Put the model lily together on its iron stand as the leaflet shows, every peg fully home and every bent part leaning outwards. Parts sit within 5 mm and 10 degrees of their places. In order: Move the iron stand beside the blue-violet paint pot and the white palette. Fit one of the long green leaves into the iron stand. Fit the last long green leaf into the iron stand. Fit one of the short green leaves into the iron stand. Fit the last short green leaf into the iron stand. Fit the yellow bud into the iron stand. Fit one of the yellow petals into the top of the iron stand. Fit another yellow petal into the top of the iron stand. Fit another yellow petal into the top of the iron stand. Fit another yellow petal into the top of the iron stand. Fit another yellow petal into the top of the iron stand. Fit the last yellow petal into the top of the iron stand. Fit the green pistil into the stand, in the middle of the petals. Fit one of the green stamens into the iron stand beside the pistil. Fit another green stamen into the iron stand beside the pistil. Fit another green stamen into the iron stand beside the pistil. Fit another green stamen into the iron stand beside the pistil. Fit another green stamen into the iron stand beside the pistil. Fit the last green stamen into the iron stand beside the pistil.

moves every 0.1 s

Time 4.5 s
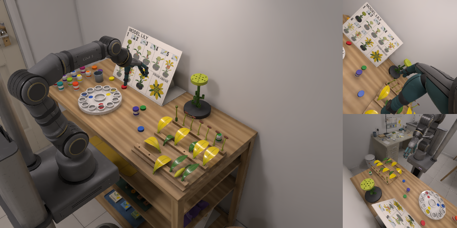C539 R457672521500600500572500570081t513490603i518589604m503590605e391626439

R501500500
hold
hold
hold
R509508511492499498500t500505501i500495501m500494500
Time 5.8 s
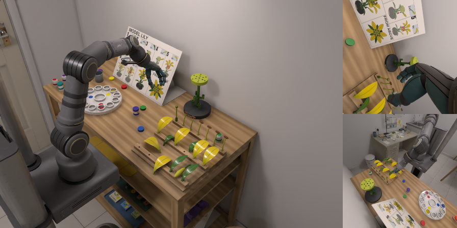C539 R479695541524584452569520569043t513512605i518567606m503568605e420628472

R545542543482489472500t501514498i500489498m500493499
R542536541483485469500t500501500i500499500m500498500
R539530540485482467500
R535524537486480466500
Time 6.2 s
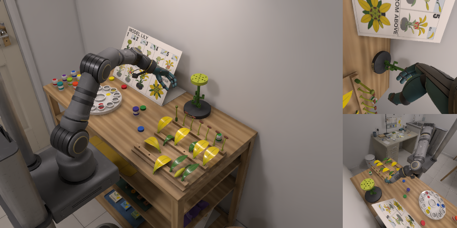C539 R494705554555562444564513576038t513515605i518565606m503565605e428640489

R531519535488478466500
R526515533489477467500
R522512531490477468500
R518510529491478470500
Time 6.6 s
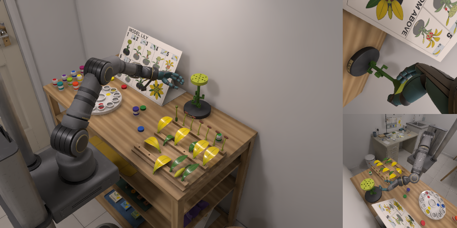C539 R503709564583531453548504588040t513513605i518566606m503566605e427650499

R515508526492479472500
R512507522494482475500
R509506518495485479500
R506504512497489486500
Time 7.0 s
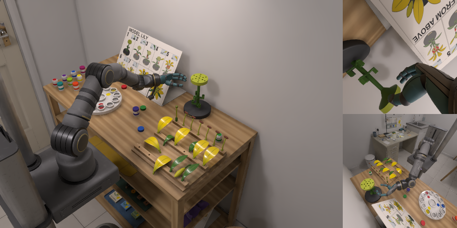C539 R508711571595504469531500595040t513513605i518566606m503566605e426658505

hold
hold
hold
hold
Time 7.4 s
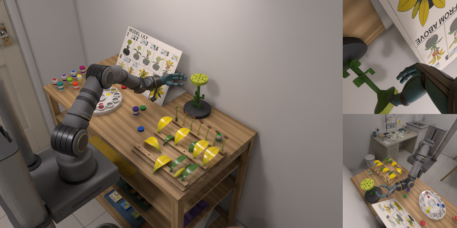C539 R508711573596500473527500596040t513513605i518566606m503566605e426660506

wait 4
R501499499
hold
hold
R507505494
R514511490
R526512487
